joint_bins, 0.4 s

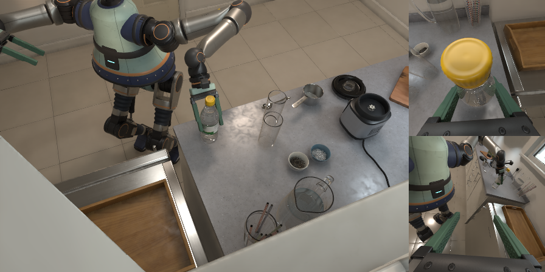R joints 90 40 -52 90 -44 92 -68, 381 -76 250, -28 77 -57, 77 54 35, 80. L joints 60 125 -51 134 -106 68 67, 309 536 106, 47 46 -75, 70 -71 1, 63. Torso joints 275. Camera 853 754 918, -50 -23 -83, -40 91 0

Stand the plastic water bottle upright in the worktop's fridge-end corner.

128 128 128 128 128 128 128 255 129 130 118 133 120 122 133 183 128
